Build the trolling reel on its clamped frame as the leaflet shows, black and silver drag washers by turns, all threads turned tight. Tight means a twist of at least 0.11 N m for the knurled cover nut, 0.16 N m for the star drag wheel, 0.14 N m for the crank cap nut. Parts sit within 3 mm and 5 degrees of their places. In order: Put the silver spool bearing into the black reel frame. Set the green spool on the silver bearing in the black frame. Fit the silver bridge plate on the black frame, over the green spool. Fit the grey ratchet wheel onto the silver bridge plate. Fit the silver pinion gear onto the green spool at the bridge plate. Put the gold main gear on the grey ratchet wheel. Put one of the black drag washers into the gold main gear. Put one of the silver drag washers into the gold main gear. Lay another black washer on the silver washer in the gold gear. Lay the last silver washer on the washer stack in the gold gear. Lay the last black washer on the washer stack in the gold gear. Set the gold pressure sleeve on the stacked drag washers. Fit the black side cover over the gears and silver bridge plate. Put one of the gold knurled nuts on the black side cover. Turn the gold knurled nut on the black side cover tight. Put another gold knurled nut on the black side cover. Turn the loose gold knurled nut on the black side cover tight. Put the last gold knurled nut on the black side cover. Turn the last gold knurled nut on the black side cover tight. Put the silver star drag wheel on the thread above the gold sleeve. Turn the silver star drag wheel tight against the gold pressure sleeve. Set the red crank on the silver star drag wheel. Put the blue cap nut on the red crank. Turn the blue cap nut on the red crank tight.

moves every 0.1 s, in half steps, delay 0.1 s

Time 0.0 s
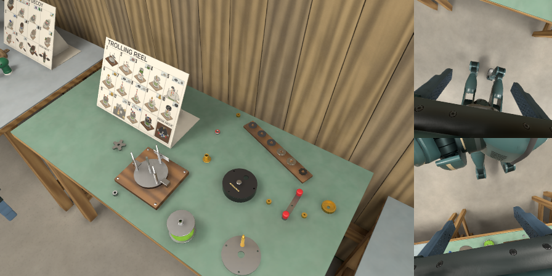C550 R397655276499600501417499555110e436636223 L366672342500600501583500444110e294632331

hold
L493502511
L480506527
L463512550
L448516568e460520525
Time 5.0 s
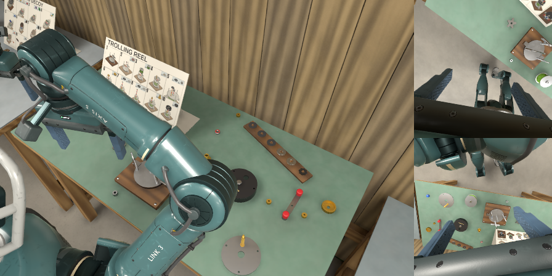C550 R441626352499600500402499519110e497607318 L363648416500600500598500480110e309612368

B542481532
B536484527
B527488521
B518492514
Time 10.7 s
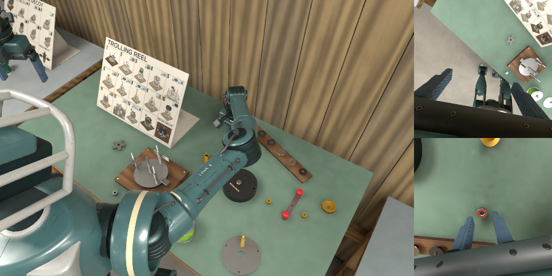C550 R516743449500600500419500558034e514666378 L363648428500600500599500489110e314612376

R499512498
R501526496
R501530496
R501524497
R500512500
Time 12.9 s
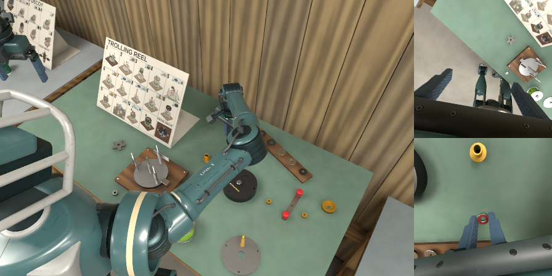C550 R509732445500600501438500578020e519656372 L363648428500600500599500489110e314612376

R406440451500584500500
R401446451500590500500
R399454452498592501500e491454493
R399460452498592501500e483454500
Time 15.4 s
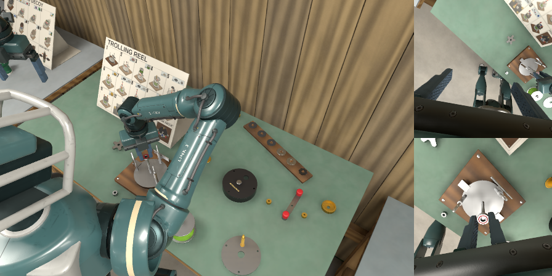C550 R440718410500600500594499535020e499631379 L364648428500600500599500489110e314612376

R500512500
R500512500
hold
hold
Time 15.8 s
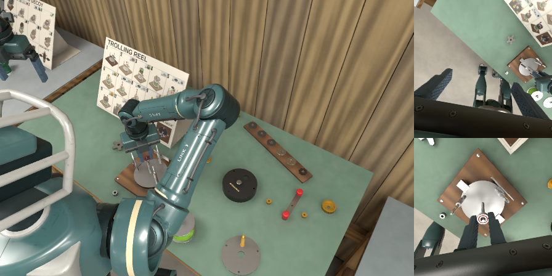C550 R440721410500600500594500535020e499632379 L363648428500600500599500489110e314612376

hold
R500518500
R499538498
R497554499
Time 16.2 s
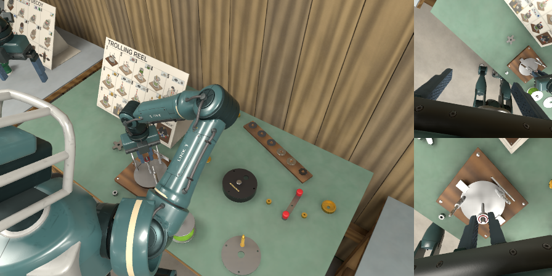C550 R440724410500600500594500535020e498633381 L363648428500600500599500489110e314612376

R497560499e502546523
R497558499e503548520
R497550499
R497536499
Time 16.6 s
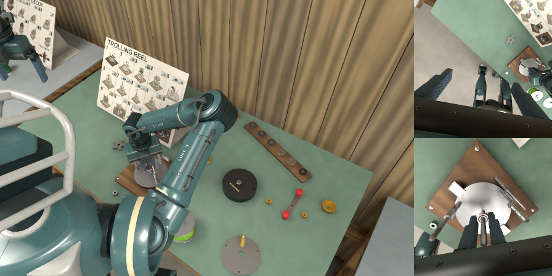C550 R440736410501600500594499535019e498642385 L364648428500600500599500489110e314612376

R497524499e505522507
R497512499e508520504
Re506508500
R497502499
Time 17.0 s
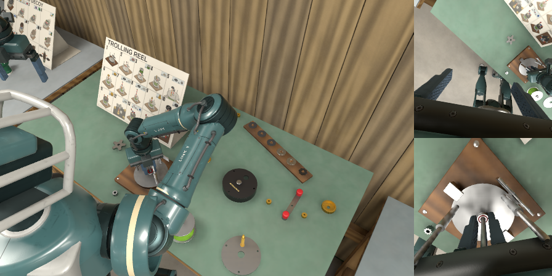C550 R440739410501600501594499535019e498645386 L364648428500600500599500489110e314612376

hold
R500500500500500500500
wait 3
R500500500500500500510
hold
hold
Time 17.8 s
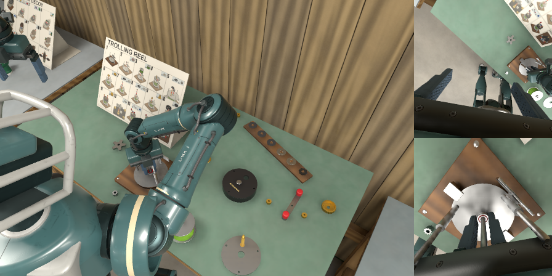C550 R440739410501600501594499535029e498645386 L363648428500600500599500489110e314612376

hold
R500498500
R500478500
R497452499
R497420499
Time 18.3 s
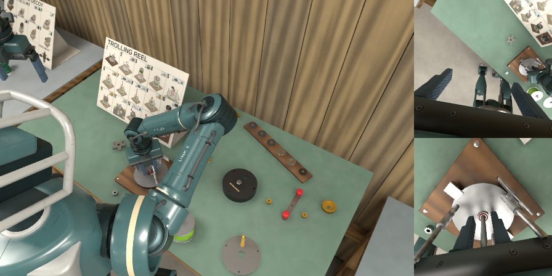C550 R440736410501600501594499535029e499642384 L363648428500600500599500489110e314612376

R500398500
R503396497496492501500
R505408492494480502500
R516430473491462505500
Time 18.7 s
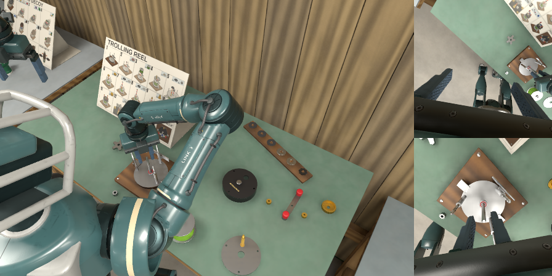C550 R440716410500600500592500539029e503634378 L363648428500600500599500489110e314612376

R527456452489446506500e543496461
R538480435486428509500e555514459
R543496425484414514500e561530457
R543506425483408519500
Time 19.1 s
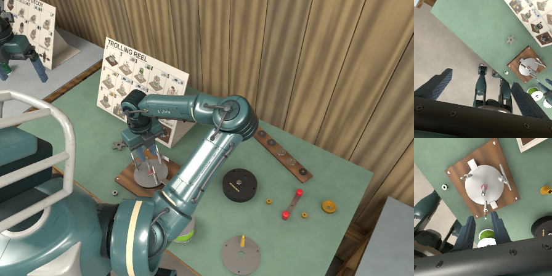C550 R446707399496600491567509574029e514637369 L363648428500600500599500489110e314612376

R542510427485406523500
R539514431486406524500
R537516433489408528500e547544453
R537518433490408531500e542542451
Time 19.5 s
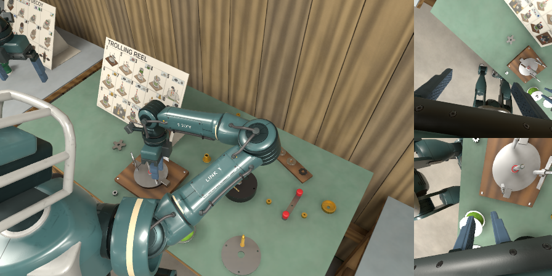C550 R455710384491597477503524597029e526647359 L363648428500600500599500489110e314612376

R537520433491410533500e540544447
R539524431492410537500e536546442
R540530430492412541500e534550436
R537540433494418541500e529546438
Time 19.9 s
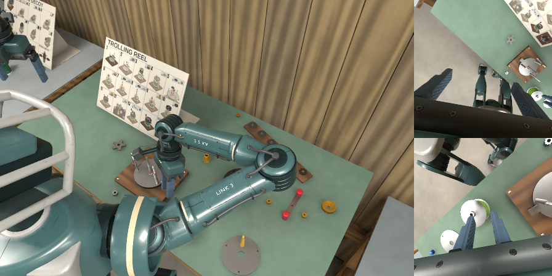C550 R463715370486592464438520576029e534657347 L363648428500600500599500489110e314612376

R532550442497428537500e519540448
R522550460498448529500e510528469
R512544481499466520500
R504526494500484511500
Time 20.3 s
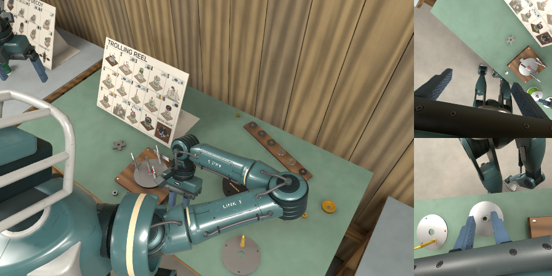C550 R469724359483587454408503540029e537663339 L363648428500600500599500489110e314612376

R500510500
hold
hold
R498518501
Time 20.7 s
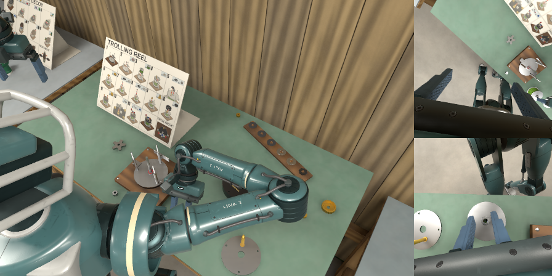C550 R469727359482587453407500536029e537664339 L363648428500600500599500489110e314612376

R497536499
R497540499
R500532500
R500518500
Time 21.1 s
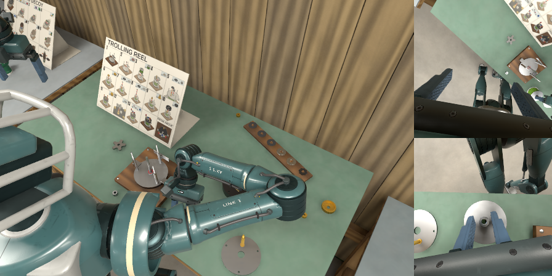C550 R469733359482586453407500536029e537666342 L363648428500600500599500489110e314612376

hold
hold
R500500500500500500482
hold
hold
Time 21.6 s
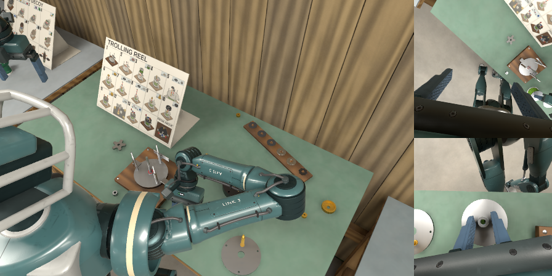C550 R469735359482587453407500536024e537666342 L363648428500600500599500489110e314612376

hold
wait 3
R500500500500500500490
R500496500
R499476503
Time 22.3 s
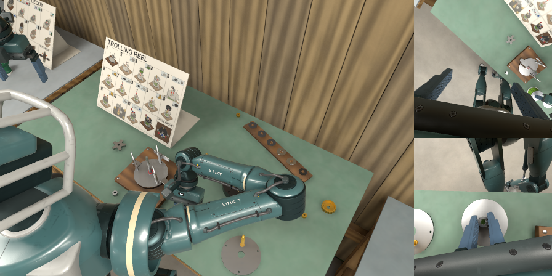C550 R469735359482587453407500536018e537666341 L363648428500600500599500489110e314612376

R496448506
R485418518500502500500
R476398532e488458530
R463394552500504500500
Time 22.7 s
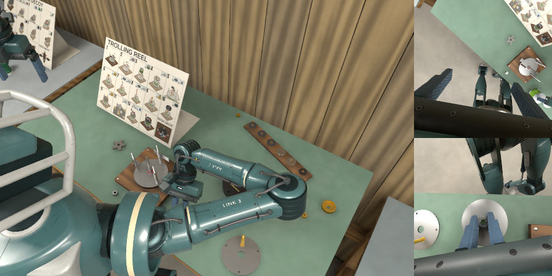C550 R467722361481587454407500537017e536661344 L364648428500600500599500489110e314612376

R456404565500504500500
R449414576500504500500
R445426584500506500500
R442434591500506500500e442456581
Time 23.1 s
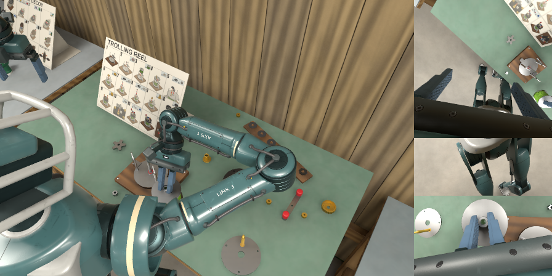C550 R458702375481587454408500539017e527651359 L364648428500600500599500489110e314613376

R443446595500504500500e435462579
R444460603500504500500e430472577
R447478605501504502500e428484571
R456504590
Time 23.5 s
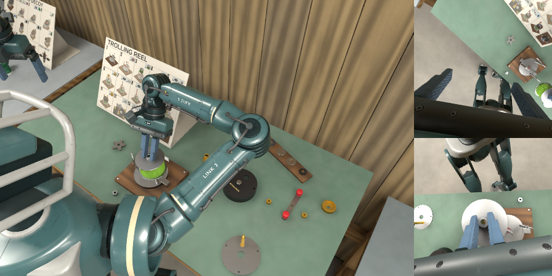C550 R445692396479586454409501542017e512645375 L363648428500600500599500489110e314612376

R470524570502502499500
R484536544
R495536521
R500522506
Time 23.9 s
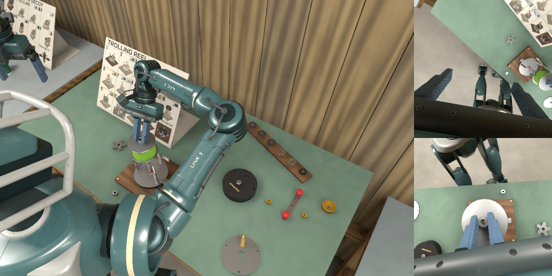C550 R439697409479587455410500543017e505648382 L363648428500600500599500489110e314612376

hold
R502500499
hold
hold
hold
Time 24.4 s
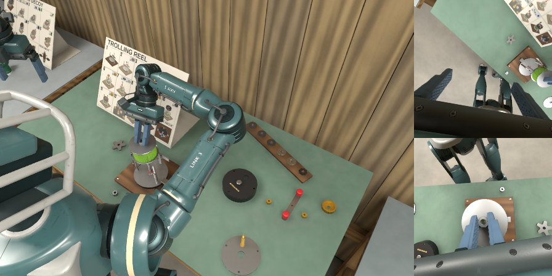C550 R440699409479587455410500543017e505648382 L363648428500600500599500489110e314612376

R500500500
R499506498499500503500
R499510498
R500510500
R500510500
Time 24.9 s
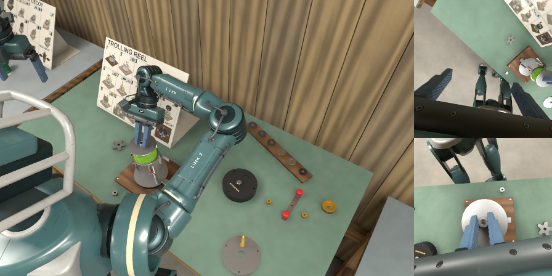C550 R440701409478586455410499543017e506649382 L364648428500600500599500489110e314612376

R500510500
R502510499
R502510499
R500510500
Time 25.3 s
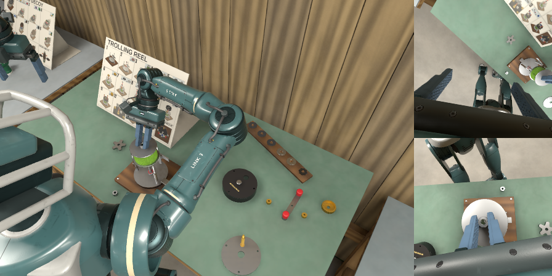C550 R440703409478586455410500543017e506651383 L363648428500600500599500489110e314612376

R498510501
R498510501
R500510500
R500508500e498496501
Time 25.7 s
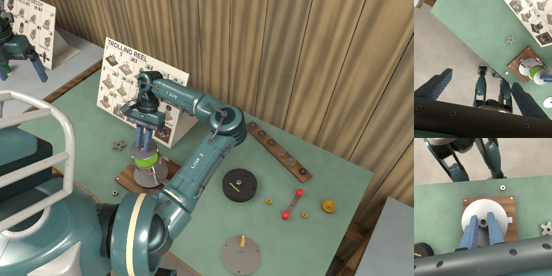C550 R440706409478586455410500543017e506652383 L363648428500600500599500489110e314612376

hold
hold
hold
R500524500
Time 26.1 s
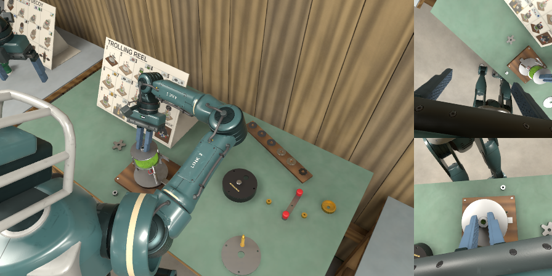C550 R440706409478586455410500543017e506651383 L363648428500600500599500489110e314612376

R500552500
R501572497
R500570500
R500554500
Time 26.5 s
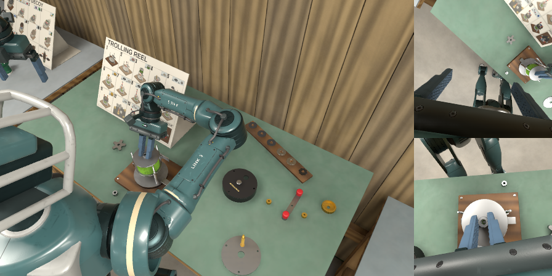C550 R440719409478586455410500543017e506658384 L363648428500600500599500489110e314612376

R500536500
R500516500
R500506500
hold
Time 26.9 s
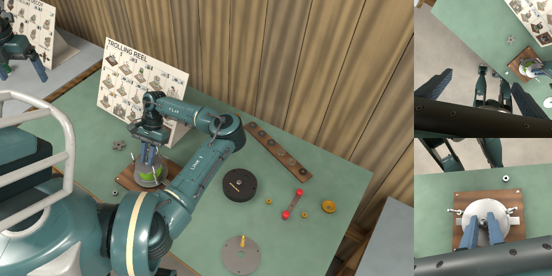C550 R440725409478586455410500543017e505660385 L363648428500600500599500489110e314612376

hold
R499500498500500500510
R499500498500500500509
hold
hold
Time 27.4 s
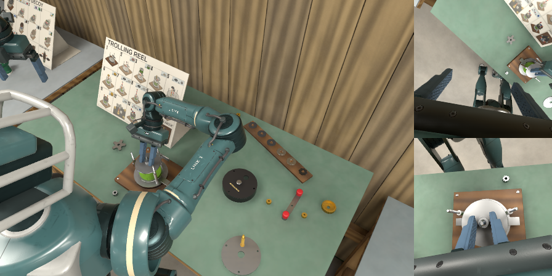C550 R439725409478586455410500543026e505660385 L363648428500600500599500489110e314612376

R500496500
R500474500e499482498
R502448499e501470496
R506434498501502497500e507464489
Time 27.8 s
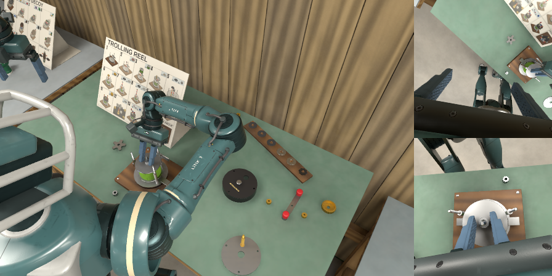C550 R440721409478586455410500543026e506657384 L363648428500600500599500489110e314612376

R514432491501506496500e515464482
R534444471502514493500e539466460
R561460450503520490500e562472437
R582478434506528487500
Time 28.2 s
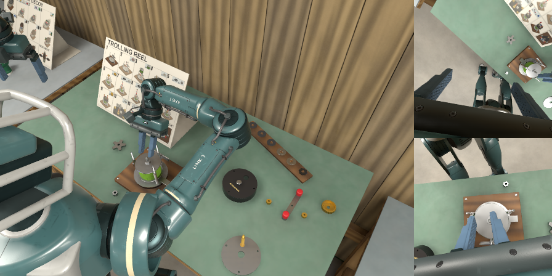C550 R445708405478588458413502550026e514650376 L363648428500600500599500489110e314612376

R594490425506534483500
R598500419506540481500
R600506419506544483500
R599510421508546482500
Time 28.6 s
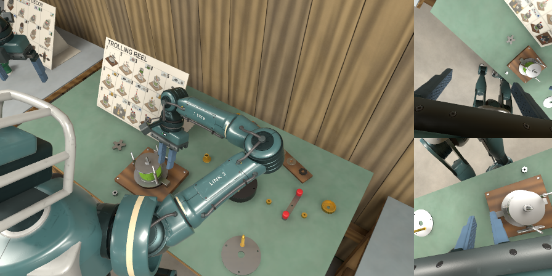C550 R464707389479592468430508571026e532652351 L363648428500600500599500489110e314612376

R599512421508548482500
R597514422509550484500
R599516421510550486500
R598520419509548488500
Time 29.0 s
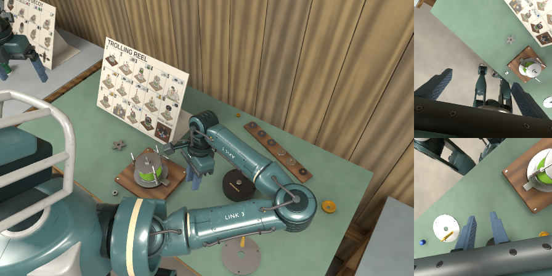C550 R485709373480596482460508591026e539667318 L363648428500600500599500489110e314612376

R597522422507546491500
R597528422508546493500e444570348
R593534423507540495500e433532358
R583544431505534496500e434492377
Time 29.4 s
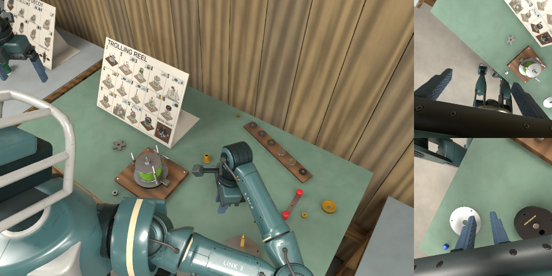C550 R505714357481598496493503600026e529681285 L363648428500600500599500489110e314612376

R567548446503524497500e446466411
R545544466503516497500e464470447
R524536483501510497500
R507522495
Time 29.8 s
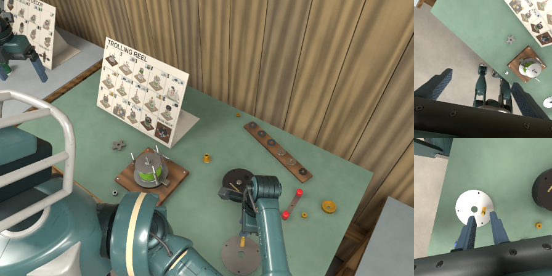C550 R517724347482598502509500600026e521676272 L363648428500600500599500489110e314612376

R502508499
hold
hold
R496522501500500500496
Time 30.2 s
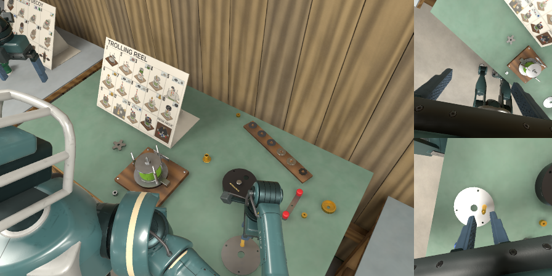C550 R517725347482598502510500599026e521676272 L363648428500600500599500489110e314612376

R494546500
R496562499e500500500
R500566500e501508504
R500556500
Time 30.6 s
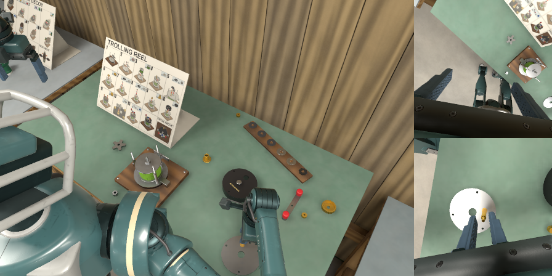C550 R517737347482598501510500599022e521676272 L363648428500600500599500489110e314612376

R500540500
R500522500
hold
hold
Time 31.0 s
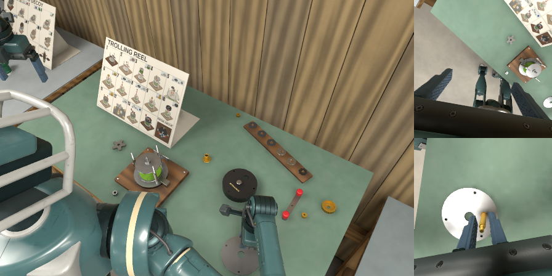C550 R517743347482598502510500599022e522676273 L363648428500600500599500489110e314612376

hold
R500500500500500500484
hold
hold
hold
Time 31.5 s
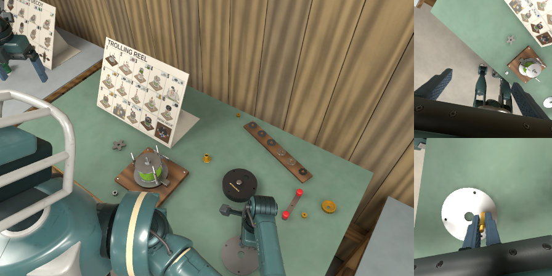C550 R517743347482598502510500599010e522676273 L363648428500600500599500489110e314612376

hold
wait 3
R498486501499498498500
R498462505501492497500
R490436519503476497500e510498511
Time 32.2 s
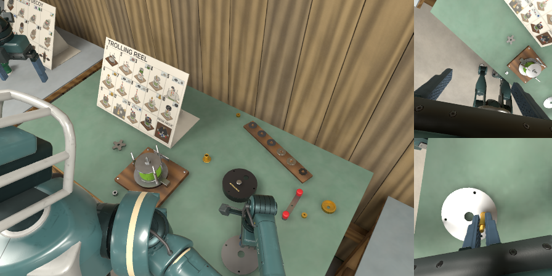C550 R516739347483599502508499600009e522676272 L364648428500600500599500489110e314612376

R475418541505458496500e530500542
R454414561506442493500e549496571
R439420571505428492500e562486599
R427432574505418490500e564480622
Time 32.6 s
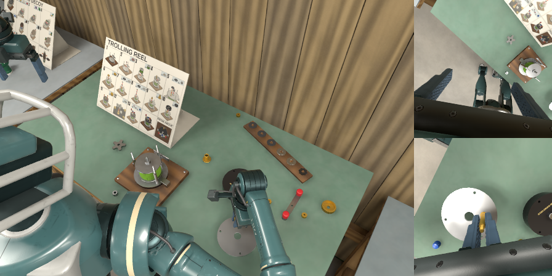C550 R508722358488599500469496595009e530674286 L364648428500600500599500489110e314612376

R420442572505414490500
R418450568504412492500
R415454565502410493500
R414458563500408494500
